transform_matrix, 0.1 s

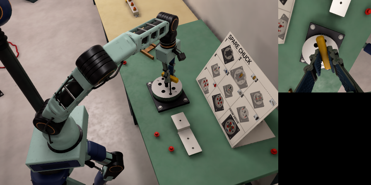R 500 210 177, 0 1 -100, -68 -74 0, 17. Base. Camera 416 -611 1015, -5 66 -75, 99 -6 -12
matrix: 0.735 -0.678 0.000 0.500 -0.678 -0.735 0.006 0.210 -0.004 -0.005 -1.000 0.177; gripper: 0.017
base: 0.000 0.000 0.000

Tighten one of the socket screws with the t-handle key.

matrix: 0.375 -0.927 0.013 0.501 -0.927 -0.375 0.011 0.211 -0.005 -0.016 -1.000 0.177; gripper: 0.000
